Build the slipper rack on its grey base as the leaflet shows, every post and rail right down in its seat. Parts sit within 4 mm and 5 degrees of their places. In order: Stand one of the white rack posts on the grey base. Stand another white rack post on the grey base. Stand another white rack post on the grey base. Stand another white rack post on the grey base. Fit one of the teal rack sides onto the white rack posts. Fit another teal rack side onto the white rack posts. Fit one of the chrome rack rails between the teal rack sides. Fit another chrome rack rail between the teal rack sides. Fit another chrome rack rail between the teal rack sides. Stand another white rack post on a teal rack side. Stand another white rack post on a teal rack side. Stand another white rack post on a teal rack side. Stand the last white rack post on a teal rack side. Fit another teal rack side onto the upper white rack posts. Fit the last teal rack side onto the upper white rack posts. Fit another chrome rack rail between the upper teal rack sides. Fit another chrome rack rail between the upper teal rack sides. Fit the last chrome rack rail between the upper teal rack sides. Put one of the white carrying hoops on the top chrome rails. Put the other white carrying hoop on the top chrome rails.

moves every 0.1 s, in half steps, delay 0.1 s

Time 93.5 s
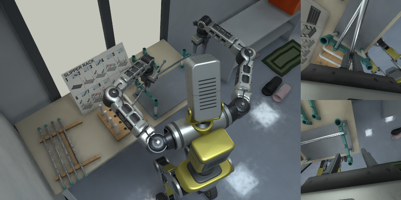C558 R575831548500600500579500562064e627790500 L500844492500600499585499448010e460783432

L591500566502530501500
L589500566502530501500
L585500564502528501500
L579502560500526500500e607516540
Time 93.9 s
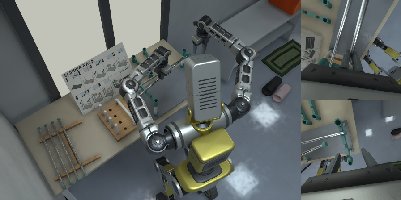C558 R575831548500600500579500562064e627790500 L520844505500600499572500430010e480786446

L557516543500518500500e582516525
L531526526
L509520512
L501508503
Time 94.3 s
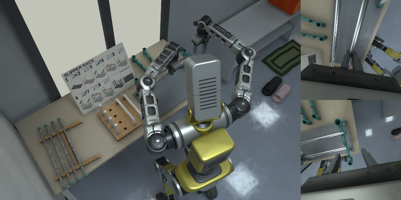C558 R575831548500600500579500562064e627790500 L533847515500600499562499421010e497790452

hold
hold
L497508501
L498516499
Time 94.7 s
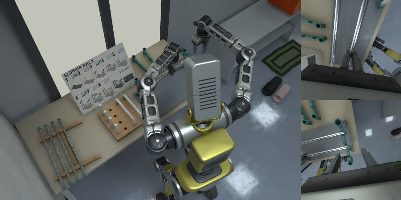C558 R575831548500600500579500562064e627790500 L533848515500600500562500422010e498791453

L498522499
L498522499503500499500
L500526500
L500528500
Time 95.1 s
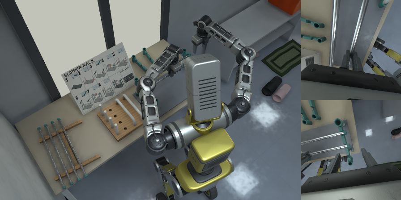C558 R575831548500600500579500562064e627790500 L533852515500600500562500422010e497793453

L500518500
hold
hold
hold
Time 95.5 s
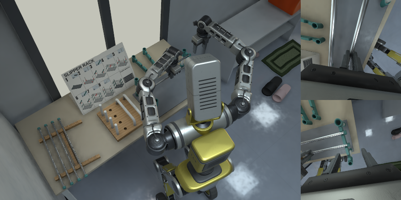C558 R575831548500600500579500562064e627790500 L533855515500600501562500422010e496795453

L500500500
hold
hold
hold
L500500500500500500519
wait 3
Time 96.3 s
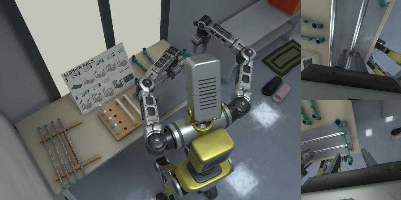C558 R575831548500600500579500562064e627790500 L533856515500600500562500422029e496795453

L500492500
L500468500
L495448496
L484442484500498500500
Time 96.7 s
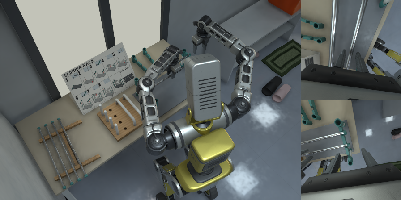C558 R575831548500600500579500562064e627790500 L533851515500600501562500422029e496793453

L467452467500492500500
L445476445500482500500e414468467
L432496429498476499500e399476456
L426506423498474499500e400484448
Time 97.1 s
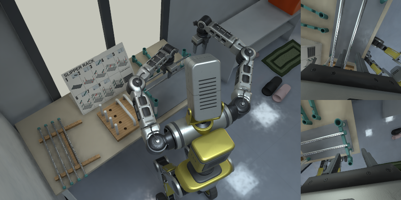C558 R575831548500600500579500562064e627790500 L524843506500600501569501427029e485786448

L426506423498472499500e406488441
L424508420498472499500
L424508420498474499500
L424510422497474501500
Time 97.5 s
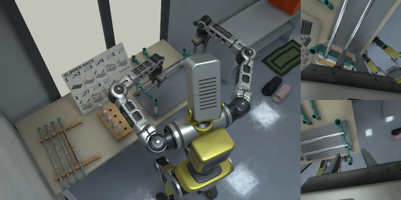C558 R575831548500600500579500562064e627790500 L508845490501600501582500443029e464784436

L424510422497474501500e434496422
L424510420498478499500
L426510421500480500500
L426512423500478500500
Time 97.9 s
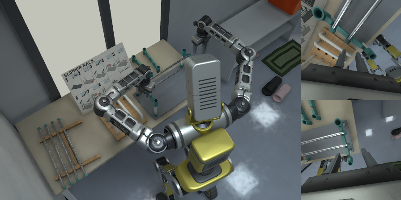C558 R575831548500600500579500562064e627790500 L492846473501600501591500458029e449784419

L425512425497476501500
L426512423497474501500e465512401
L426512423498474499500e473516397
L426512423498474499500e480524395
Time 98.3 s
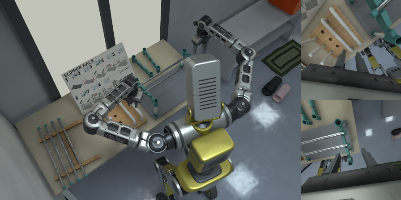C558 R575831548500600500579500562064e627790500 L476849456500600501597500475029e439787398

L424512422499474502500e488528390
L426512423499472502500e498528393
L426512423498474499500
L427514423498476499500
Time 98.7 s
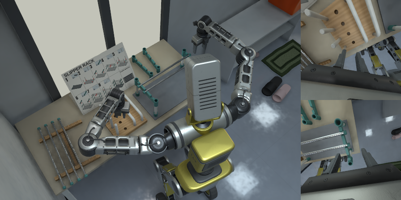C558 R575831548500600500579500562064e627790500 L461851442500600501600500492029e436793374

L427516423499478502500
L429516426499480502500
L428518428500480500500
L429522426500478500500
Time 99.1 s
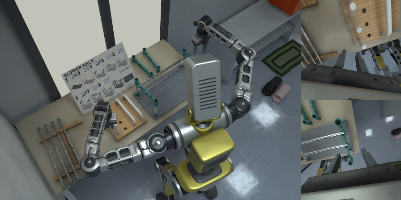C558 R575831548500600500579500562064e627790500 L444855424500600501599500511029e440800353

L427524423497476501500
L427524425497474501500e533528448
L427524425500474500500
L427524425500476500500
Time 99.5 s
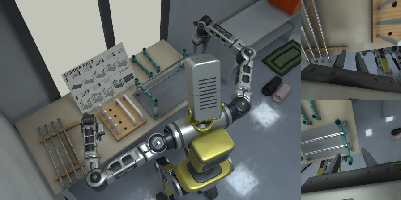C558 R575831548500600500579500562064e627790500 L428860408501600500596499529029e447806339

L427526423499476502500
L429524426499476502500
L433522432499478502500e514510486
L445518445499482502500
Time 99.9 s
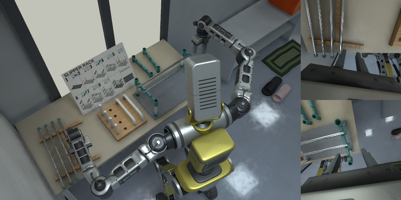C558 R575831548500600500579500562064e627790500 L412865391500600500589499545029e453809332

L465514462500488500500
L483506483500494500500
hold
hold
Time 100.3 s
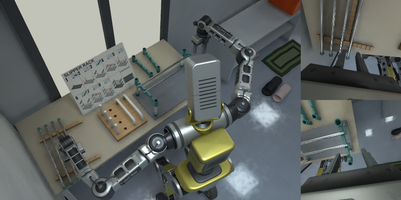C558 R575831548500600500579500562064e627790500 L406868385500600501585499552029e454810331

L502500501
L497504508
L485514524
L471526545
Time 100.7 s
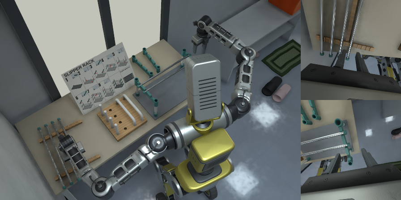C558 R575831548500600500579500562064e627790500 L405868386500600501585500552029e454810331

L461536563
L454542575
L453544579
L454546575499500502500
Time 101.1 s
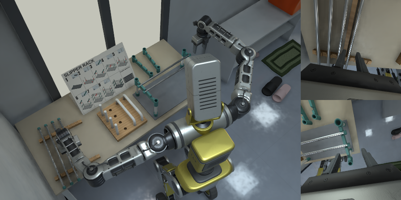C558 R575831548500600500579500562064e627790500 L397876400501600500586499552029e444805345

L460550566
L469554551
L484552526
L495540507
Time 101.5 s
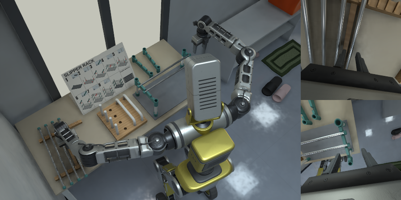C558 R575831548500600500579500562064e627790500 L389887412500600499586500552029e437801366

L501520498
hold
hold
L499500502500500500470
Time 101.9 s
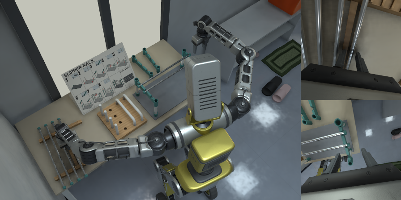C558 R575831548500600500579500562064e627790500 L389891412500600500586500552029e436803369

hold
L500500500
hold
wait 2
L502472501
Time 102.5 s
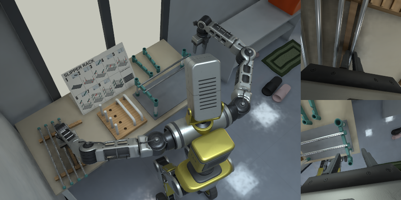C558 R575831548500600500579500562064e627790500 L389891413500600500586500552010e436803369

L505444504
L523424514500506500500
L544420526500512500500
L561422537500518500500
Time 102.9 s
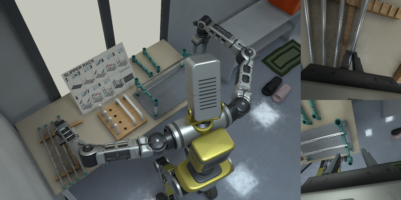C558 R575831548500600500579500562064e627790500 L391881414500600500586500550010e437801364

L570430542501520498500
L575438546499522497500
L580446550498522499500
L583454553500522500500
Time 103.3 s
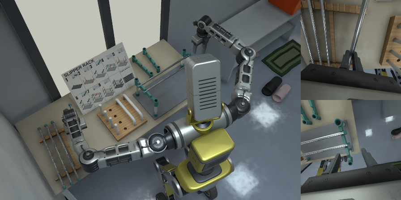C558 R575831548500600500579500562064e627790500 L406866422500600500593500538010e438799359

L585458553501522498500
L588462552501524498500
L589464555501524498500
L591468555500522500500
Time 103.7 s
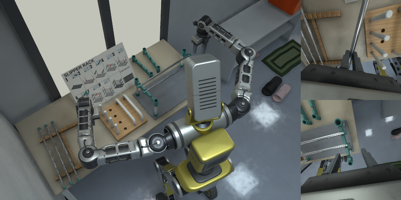C558 R575831548500600500579500562064e627790500 L424856434499600500598501521010e437797363

L591474555498522499500
L591476555499524497500e495474562
L591476555501526498500e499468563
L591476555502526501500
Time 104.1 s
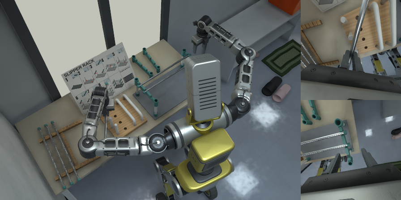C558 R575831548500600500579500562064e627790500 L443850445500600499600500504010e436793374

L591478555500526500500
L591482555501526498500
L591486555501526498500
L593490556501526498500e523474585
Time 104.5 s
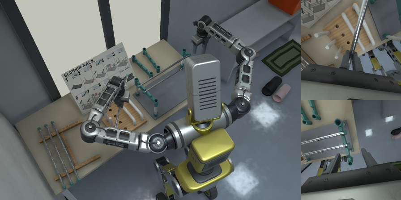C558 R575831548500600500579500562064e627790500 L463846457499600500599500485010e437788390

L592494558500526500500
L592496558500526500500
L593498556501526498500
L593498556503524499500
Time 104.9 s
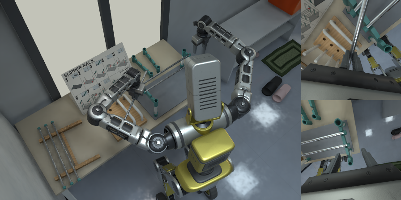C558 R575831548500600500579500562064e627790500 L480844468499600499595500468010e444783410

L593498556502524501500e556490581
L593498556500526500500e563492580
L592498558500526500500e569496575
L593500556501526498500e573502570
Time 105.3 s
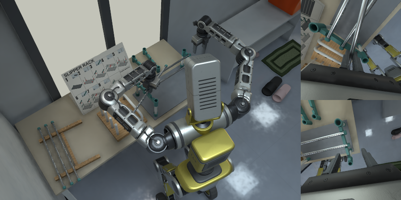C558 R575831548500600500579500562064e627790500 L503844481499600500586500449010e456782428

L593500556503526499500
L592500558502526501500
L590498557500526500500
L589500555501526498500
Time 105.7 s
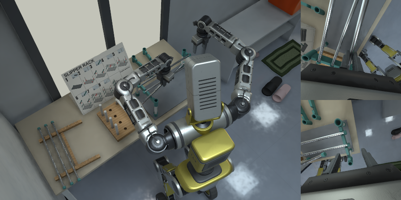C558 R575831548500600500579500562064e627790500 L523844493500600500574500433010e473783442

L580504550503524499500e588510538
L558516535502516501500
L531524521
L511520510
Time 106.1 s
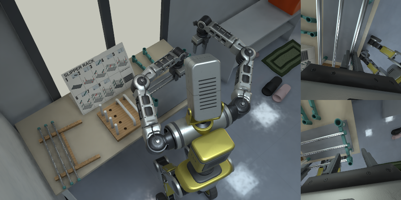C558 R575831548500600500579500562064e627790500 L540845503500600499562500422010e491786450

hold
hold
hold
L499508497
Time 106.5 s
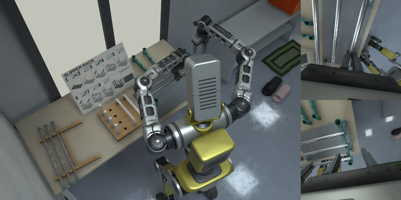C558 R575831548500600500579500562064e627790500 L542848505500600500562500422010e493788451

L499518497
L501524498
L500524500
L500526500
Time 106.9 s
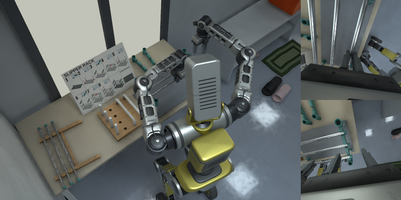C558 R575831548500600500579500562064e627790500 L541852504500600500562500422010e493790451

L500528500
L500518500
hold
hold
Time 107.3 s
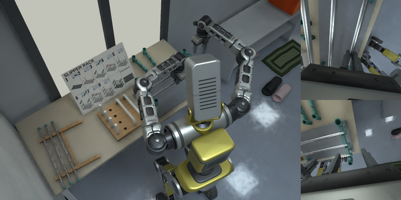C558 R575831548500600500579500562064e627790500 L541856504500600500562500422010e493792452

L500504500500500500519
hold
hold
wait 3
R506488496500504500476 L496486499
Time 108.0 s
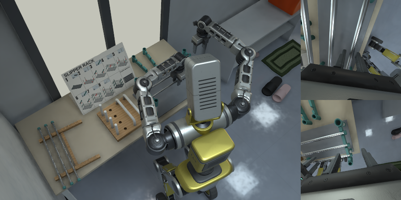C558 R575831548500600500579500562064e627790500 L541856504500600500562500422029e493793452

R517472489500514500500 L492462497
R528454480500522500500 L478452490503494499508
R535442474500530500500 L454460481507482498500e443462476
R534444476500530500500 L433478474509472499500
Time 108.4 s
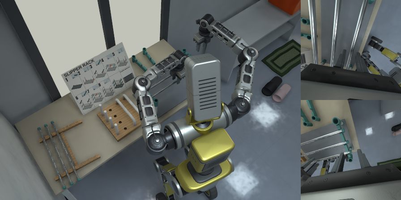C558 R578827547500600500583500556040e630788499 L540851504500600500562500422029e490789451

R529452478498524499500 L426488470511466498500
R520468486498514499500 L422494468513464498500
L418494469513464498500
R503498499 L418494469511464498500e427484442
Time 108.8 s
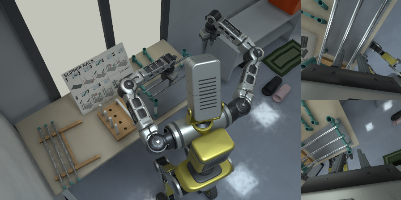C558 R585815541500600500592500539040e635785496 L524847497500600510580506440037e473784442

L416496466511464500500e434486441
L413496465511464500500e436490435
L407496463511464498500e435496426
L403496462513464498500e441498422
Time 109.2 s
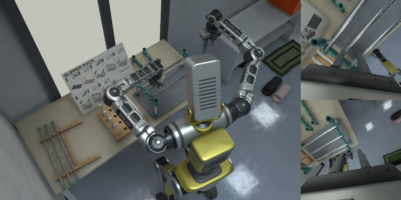C558 R585815541500600500592500539040e636784496 L506846490497598519593509464037e457781429

L403500462513464500500e446502419
L405502462511464500500e452508419
L405506462511464498500e457514417
L407512463513464498500e464516417
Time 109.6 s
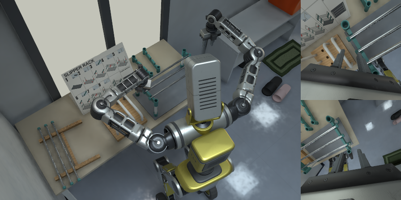C558 R585815541500600500592500539040e636784496 L485845482493596527599510491037e445782411

L409516464513464500500
L411514464511464500500
L413516465511464498500
L413516465513464498500
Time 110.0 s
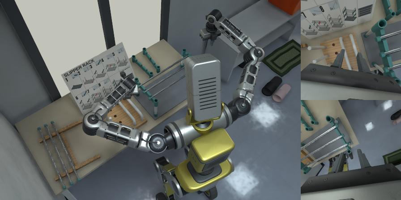C558 R585815541500600500592500539040e636784496 L465848474486593533598508519037e438786394

L413518463513464500500
L413518463513464500500
L409518464513464500500
L416516466511468500500
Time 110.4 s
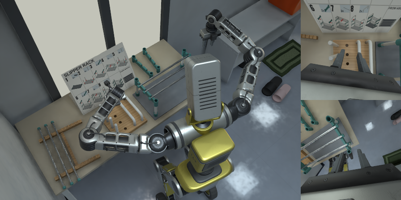C558 R585815541500600500592500539040e636784496 L446852467477590537589504545037e436793379

L435512473509474499500e503508461
L459508483506482500500
L482502491
hold
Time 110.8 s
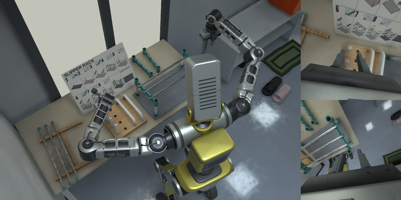C558 R585815541500600500592500539040e635784496 L432854461470588538579500562037e436795370

hold
hold
hold
L492510512
L483522524
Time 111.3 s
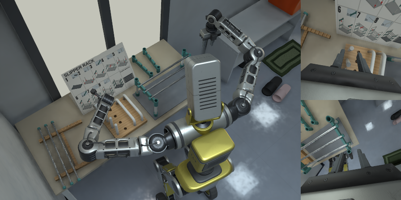C558 R585815541500600500592500539040e635784496 L432854460470588538578500562037e436795369

L482536526
L486542521
L492542512
L497534503
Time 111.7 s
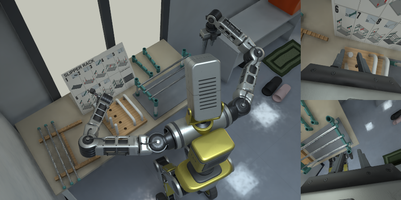C558 R585815541500600500592500539040e635784496 L428861465470588538578500562037e436796375

L500518500
hold
L500500500
L500500500500500500462
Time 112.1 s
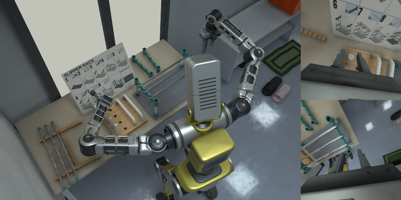C558 R585815541500600500592500539040e635784496 L428866466470588538578500562037e435797376

hold
hold
hold
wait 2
L500472500
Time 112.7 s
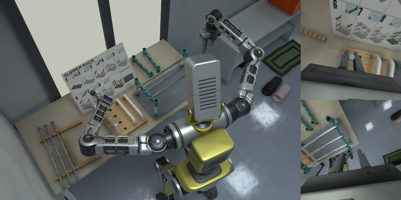C558 R585815541500600500592500539040e635784496 L428866466470588538578500562014e435797376

L502444501
L514422514501502498500
L529418532e502466524
L548426551498504499500
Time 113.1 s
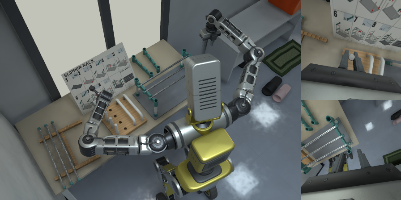C558 R585815541500600500592500539040e635784496 L430853468471588538579499561014e436795375

L560438564
L566448570500504500500
L569452573
L571460574502504501500
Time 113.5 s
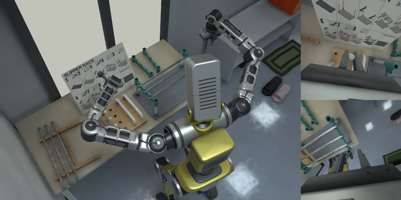C558 R585815541500600500592500539040e635784496 L441842479472588538580500560014e437787389

L573466577500506500500e531466585
L573468577500506500500
L574468577502504501500
L575470575500504500500
